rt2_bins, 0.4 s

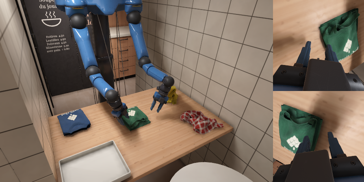R 588 -115 86, -2 34 -94, 47 -83 -31, 48. L 584 125 86, -4 -39 -92, -46 -81 37, 40. Base. Camera 1377 -459 829, -75 41 -52, 47 88 1

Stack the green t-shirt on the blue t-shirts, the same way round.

0 126 131 122 138 147 84 124 125 119 121 114 148 172 147 128 128 128
